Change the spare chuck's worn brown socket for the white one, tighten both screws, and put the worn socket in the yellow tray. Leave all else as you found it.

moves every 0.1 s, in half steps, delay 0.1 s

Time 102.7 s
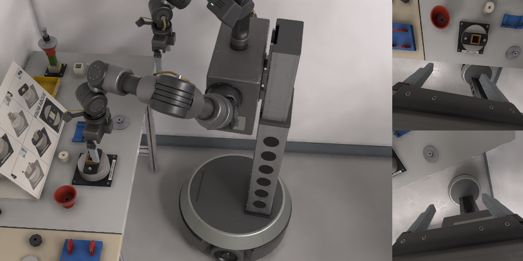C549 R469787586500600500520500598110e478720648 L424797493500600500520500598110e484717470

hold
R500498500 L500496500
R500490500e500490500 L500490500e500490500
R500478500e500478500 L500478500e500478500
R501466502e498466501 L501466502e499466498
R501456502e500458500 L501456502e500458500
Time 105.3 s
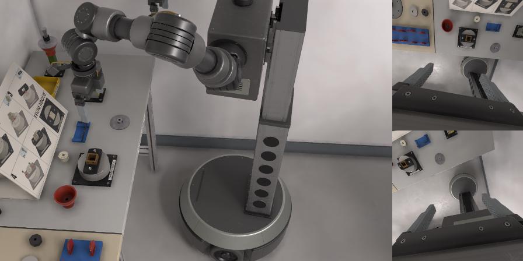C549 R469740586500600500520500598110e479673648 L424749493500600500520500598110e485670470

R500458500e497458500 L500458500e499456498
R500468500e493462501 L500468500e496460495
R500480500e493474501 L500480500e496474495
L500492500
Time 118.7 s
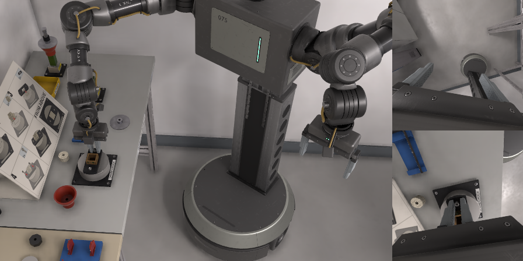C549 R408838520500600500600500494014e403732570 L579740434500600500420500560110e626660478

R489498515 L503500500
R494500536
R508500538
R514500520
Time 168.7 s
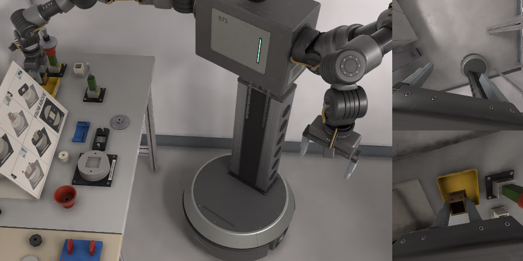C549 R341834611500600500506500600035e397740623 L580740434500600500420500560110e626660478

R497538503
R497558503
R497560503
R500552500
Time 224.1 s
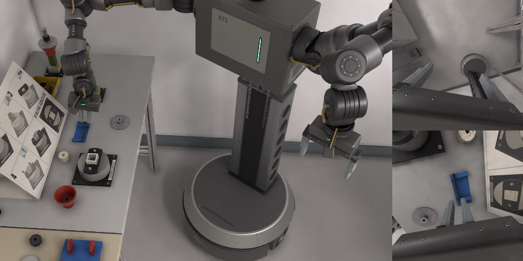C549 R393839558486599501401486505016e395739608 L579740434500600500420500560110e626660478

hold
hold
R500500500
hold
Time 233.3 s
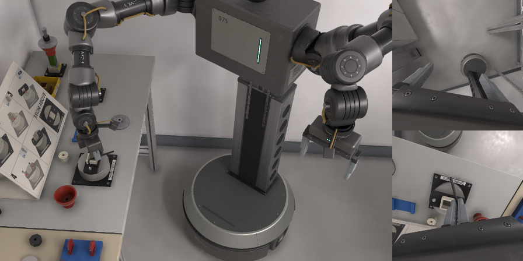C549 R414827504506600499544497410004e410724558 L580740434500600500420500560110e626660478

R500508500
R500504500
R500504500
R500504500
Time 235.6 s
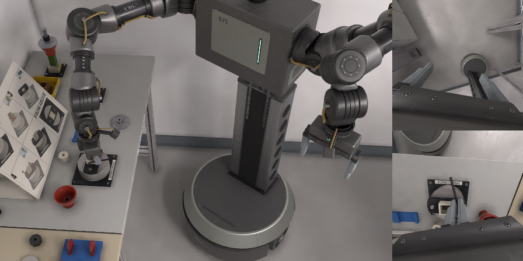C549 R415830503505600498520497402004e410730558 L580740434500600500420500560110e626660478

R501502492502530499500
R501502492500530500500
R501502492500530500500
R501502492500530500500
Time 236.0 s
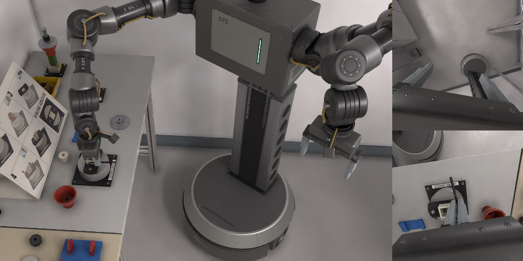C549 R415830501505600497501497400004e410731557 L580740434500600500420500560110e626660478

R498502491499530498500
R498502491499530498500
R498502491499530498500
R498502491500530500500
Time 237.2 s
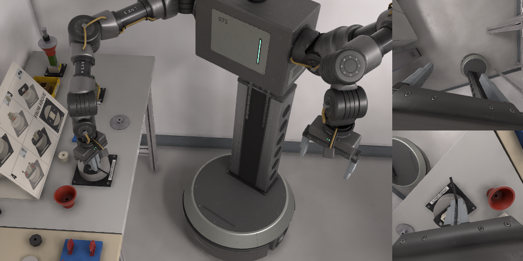C549 R414830496502600494444497417004e411736556 L579740434500600500420500560110e626660478

R491500492500540500500
R491500492500540503500
R491500492498542501500
R491500495498542501500
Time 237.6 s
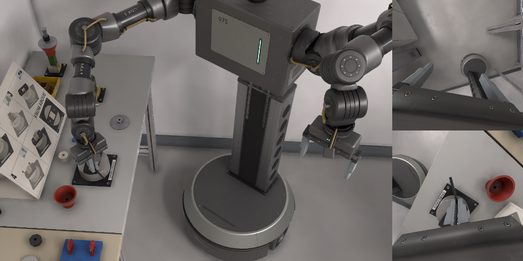C549 R412830495501600494425497434004e412737555 L580740434500600500420500560110e626660478

R491500495500540500500
R491500495500540500500
R489500496500542500500
R489500496500540500500
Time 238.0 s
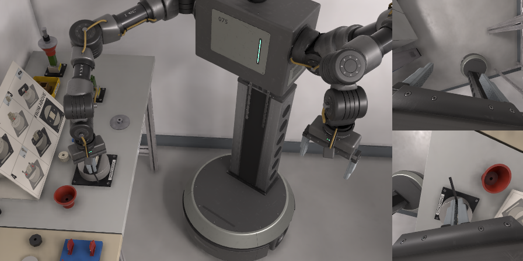C549 R411830494500600494411497455004e412739554 L580740434500600500420500560110e626660478

R493500498500528500500
hold
R497500500
hold
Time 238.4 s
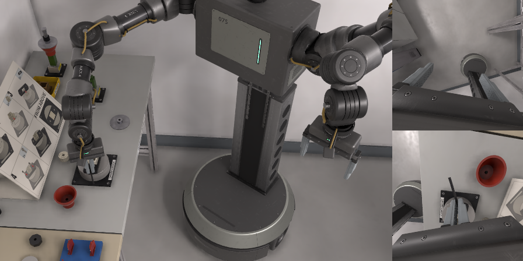C549 R409830493499600494404497471005e413740554 L580740434500600500420500560110e626660478

hold
R494500499501516502500
R490500498501530502500
R487500497500540500500
R486500499498540501500e501498494
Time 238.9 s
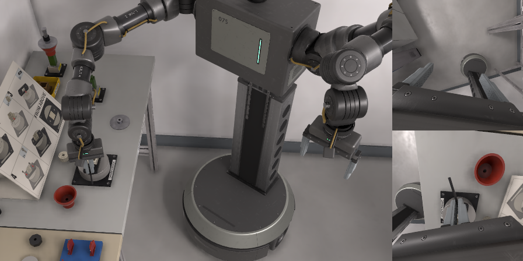C549 R409830493498600495402497478005e413741553 L580740434500600500420500560110e626660478

R486500499498540501500e500500497
R484500500500540503500e502502493
R483500501501540502500e505502496
R483500501500540500500e503492497
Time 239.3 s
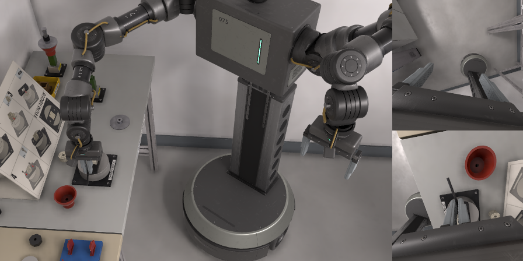C549 R407830493497600495400497502006e413741553 L580740434499600500420500560110e626661478

R481500503498540501500e499494496
R481500503500538503500
R484500503500528503500
hold
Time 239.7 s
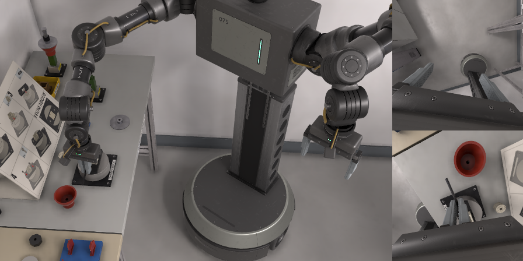C549 R406830493496600496403498525007e414741552 L580740434499600500420500560110e626661478

hold
hold
R487502503500514503500
R485502504500522503500
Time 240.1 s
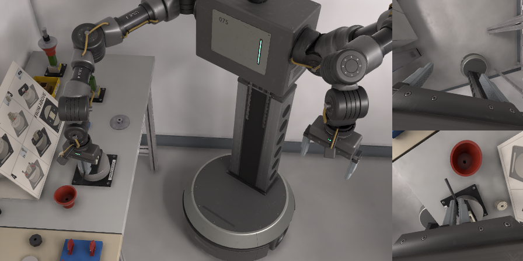C549 R406830493496600496405498530007e414741552 L580740434499600500420500560110e626661478

R483502504501528502500e503496495
R481500505501526502500e503488497
R484500506501520504500e502486496
R484500506501512504500e500494500
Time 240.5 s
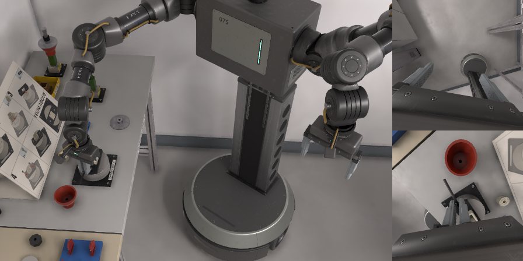C549 R405830493497600496409498542008e414740552 L580740434499600500420500560110e626661478

hold
hold
hold
R490500503501488504500
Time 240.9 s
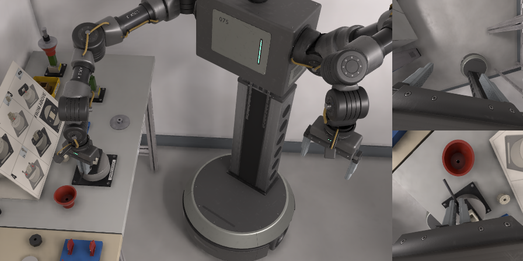C549 R405830493496600496411498545009e414740552 L580740434499600500420500560110e626660478

R496500501501474504500
R498502501500464503500
R503502500501464502500
R503500500501472502500
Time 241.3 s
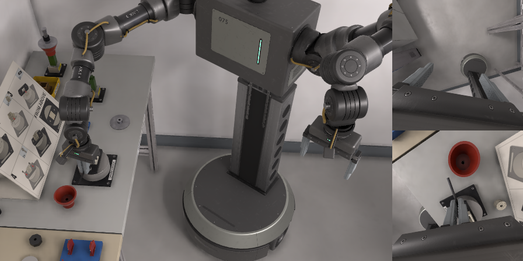C549 R405830493496600495404497528005e414739552 L580740434500600500420500560110e626660478

R504500499501480502500 L501500502
R504492499501484502500 L503500500
R503482500501480502500
R503474500501460502500
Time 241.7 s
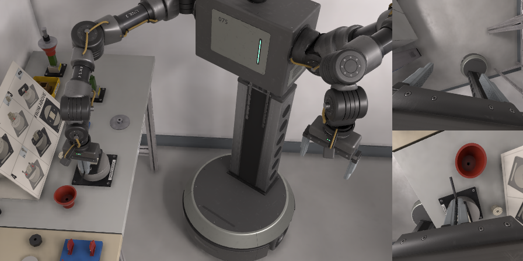C549 R405830493495600496401496514004e414738552 L580740434500600500420500560110e626660478

R504478505504436502500
R514484517504416502500e494466508 Le500500500
R526492531506406501500e487466519
R532496541506404501500e482464525
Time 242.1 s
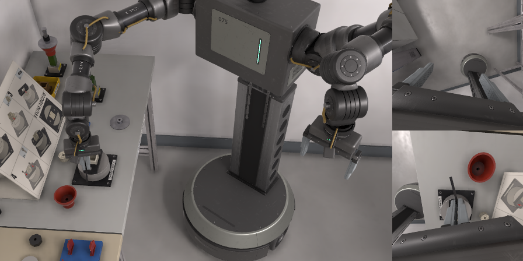C549 R407826494496600496404495472004e413733553 L580740434500600500420500560110e626660478

R536500546507404499500
R536500546507404499500
R537500547507404499500 L497500500
R534498544504406499500
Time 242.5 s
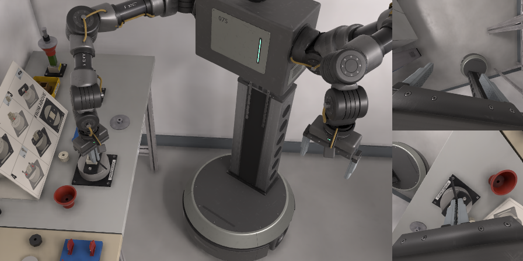C549 R414826503498600498440497420004e410728557 L580740434500600500420500560110e626660478

R532500541503414497500
R523500530503436497500 L501500502
R515500518502460499500
R508498509502480499500
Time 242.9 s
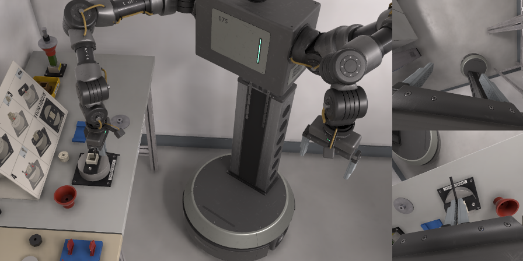C549 R419826510499600500486500401004e408724561 L580740434500600500420500560110e626660478

R504500505502488499500
R503500503
R501500502500496500500
Re503492497
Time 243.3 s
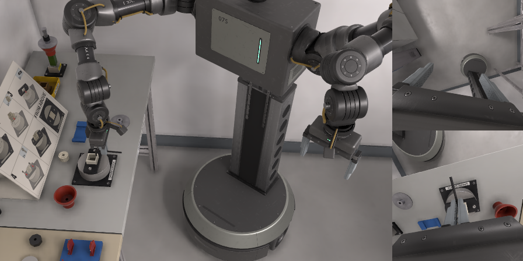C549 R420826511500600500494500400004e408724561 L580740434500600500420500560110e626660478

hold
hold
hold
hold
R498500507500492500500
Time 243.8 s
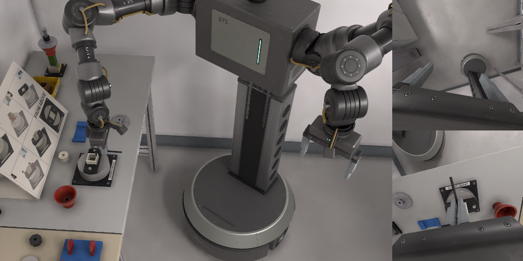C549 R420826511500600500494500400004e409723561 L580740434500600500420500560110e626660478

R494500515499482498500
R492500528497466497500
R487498537499454496500e479502538
R485498544499444496500e476506546
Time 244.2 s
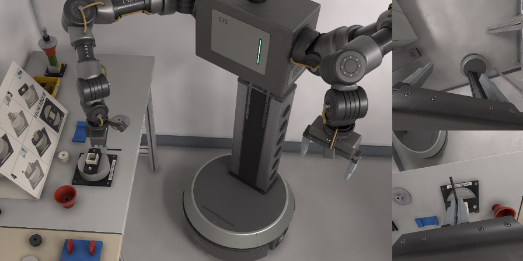C549 R419826513501600500505500400004e407722563 L580740434500600500420500560110e626660478

R483500545498442494500
R484500547496442495500
R485500541496450495500e480508548
R490504529497464497500e484516537 L500500500
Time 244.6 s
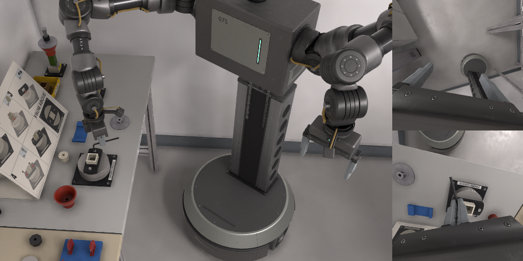C549 R416826521504600499541497409004e403722572 L580740434500600500420500560110e626660478

R494512518499478498500
R498512507500490500500
R501510502
R502506499
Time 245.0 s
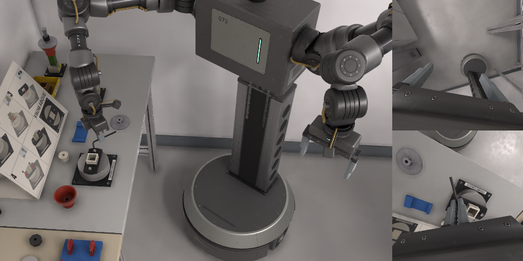C549 R415827526506600499557496418004e401725577 L579740434500600500420500560110e626660478

R500506500
hold
R498504501
hold
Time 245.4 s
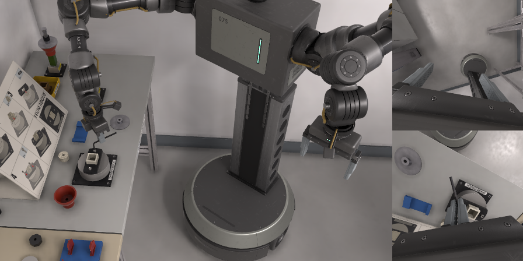C549 R415828525506600499557496418004e401726577 L580740434500600500420500560110e626660478

hold
hold
hold
R500500500500498500500
R500502500
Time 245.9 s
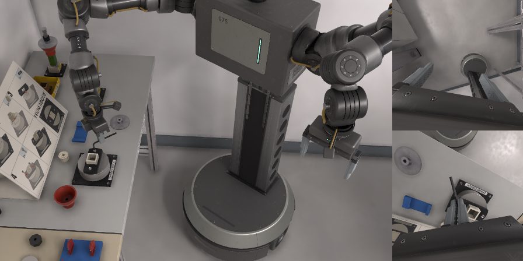C549 R415829526506600499557496418004e401726577 L580740434500600500420500560110e626660478

R500504500
R500506500
R500506500
R500504500500504500500
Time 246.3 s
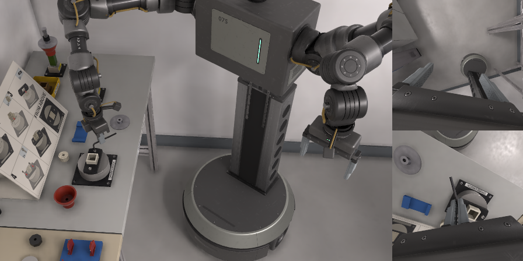C549 R415830525506600499557496418004e401726577 L580740434500600500420500560110e626660478

R502504499500508500500
R502502496500514500500
R502502496500518500500
R503502495500524500500
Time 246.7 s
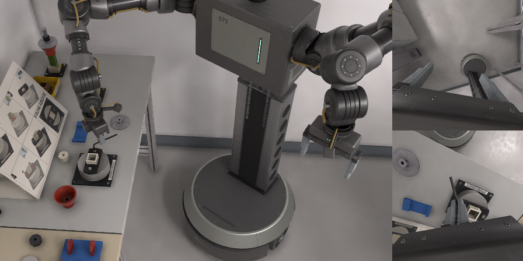C549 R415830525505600499552496415004e401727577 L580740434500600500420500560110e626660478

R502500493500526500500
R504500492500528500500
R504498492500530500500
R504500492498530501500
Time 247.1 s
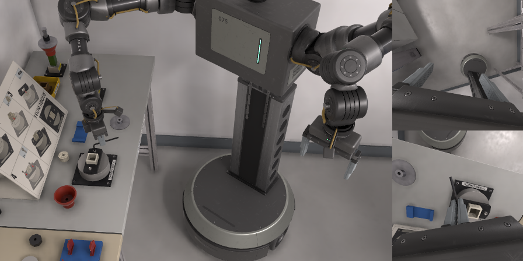C549 R416830524505600498537496407004e401728576 L580740434500600500420500560110e626660478

R502500490498530501500
R501500492498530501500
R501498492500530500500
R501498492499530498500
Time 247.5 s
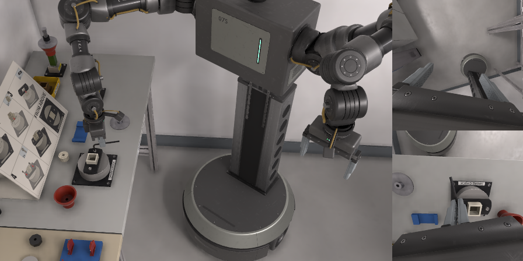C549 R416830522504600497518496402004e401730576 L580740434500600500420500560110e626660478

R499498490500530500500e502500496 Le500502500
R499500490498530501500e500500497
R499500490498530501500e502502496
R499500490498530501500e502502496
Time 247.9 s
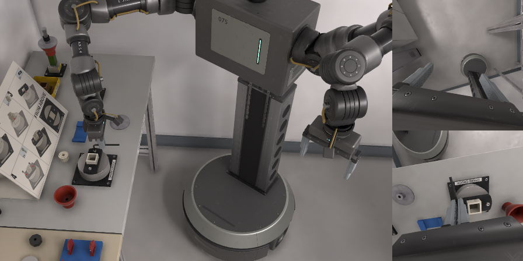C549 R416830521504600496499496400004e401730575 L580740434500600500420500560110e626661478

R498500491500532500500
R498500491500532500500
R498500491498532501500
R497500490498532501500
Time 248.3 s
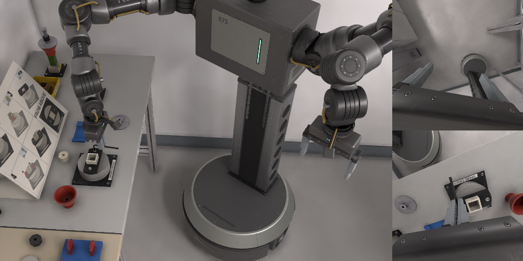C549 R416830519503600496480496402004e401731574 L580740434500600500420500560110e626661478

R497500490498532501500
R497500490500534500500
R495500488498538501500
R493500488498542501500
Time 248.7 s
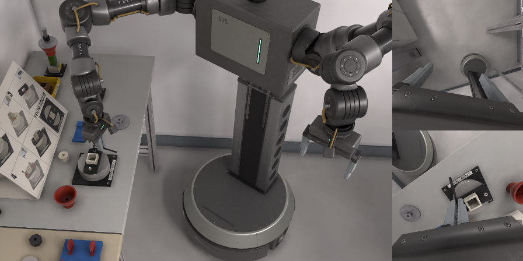C549 R415830518502600495461496408004e402732574 L580740434500600500420500560110e626661478

R493500488498542501500
R493500488500542500500
R491502489500542500500
R490502488498542501500
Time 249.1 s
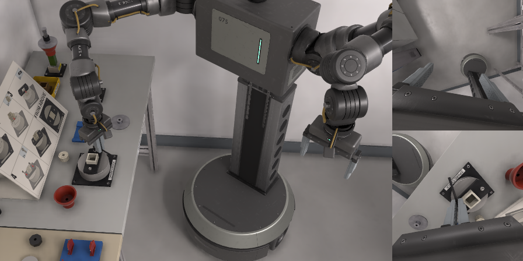C549 R415830516501600495439497421005e402734573 L580740434500600500420500560110e626661478

R490502488498542501500
R487502487500542503500
R487502487498542501500e502502490 L499500498
R484502487498544501500
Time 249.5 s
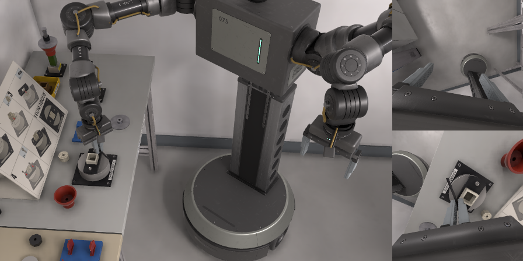C549 R413830515500600495421497439006e402735572 L580740434500600500420500560110e626661478

R485502489498540501500
R487502490500528503500
hold
hold
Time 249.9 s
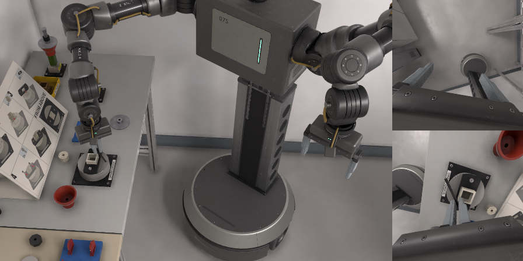C549 R412830514499600496410497456007e403736571 L580740434499600500420500560110e626660478

R491502495497504503500
hold
hold
hold
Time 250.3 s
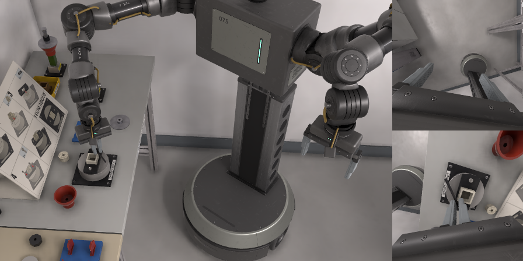C549 R412830514499600496410497457007e403736571 L580740434499600500420500560110e626660478

R489502493498512501500
R486502493498520501500
R485502492497524503500
R485502492498524504500
R486502493498518504500
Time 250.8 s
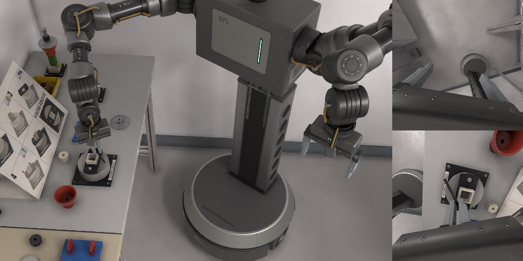C549 R412830514499600496407497464008e403736571 L580740434499600500420500560110e626660478

R486502493
hold
hold
R492502496497488503500
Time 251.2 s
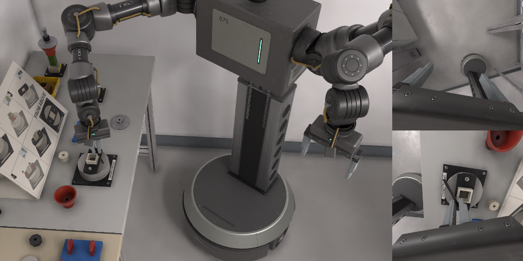C549 R412830514498600496405497470008e403737571 L580740434499600500420500560110e626660478

R496502498498472501500
R500502500498462501500
R504502502500464503500
R504502502500472503500
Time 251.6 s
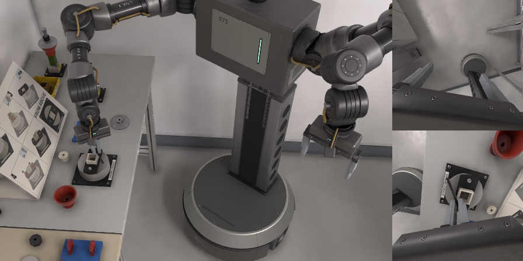C549 R412830514499600495410497456005e403736571 L580740434500600500420500560110e626660478

R505500503501482502500 L500500500
R503494503500490500500
R501488502
R498480501e497480503
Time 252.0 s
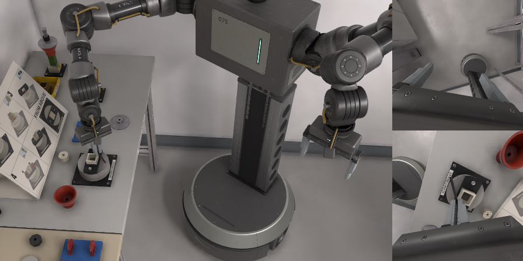C549 R413830514499600495418496443004e403736571 L580740434500600500420500560110e626660478

R500476503500502500500
R493474511500506503500
R485476526501512507500
R465484555502524514500
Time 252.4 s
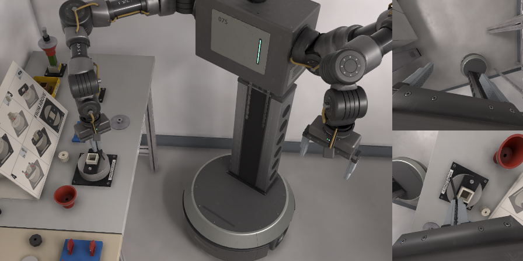C549 R412826515498600494417495444004e402732573 L580740434500600500420500560110e626661478

R450492583502536522500
R438498604500544526500
R435498609499546527500e483484567
R433498610496548529500e485476567
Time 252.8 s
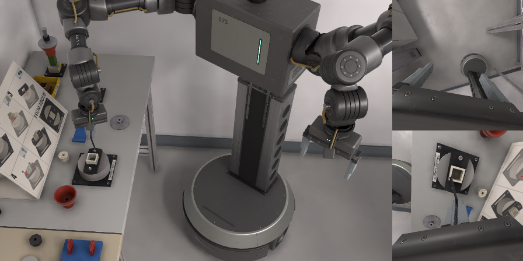C549 R404824528485599497409485462004e399731583 L580740434500600500420500560110e626661478

R435500609494548531500e488482564
R438508604492546530500
R443526597492540528500
R458556569493528519500
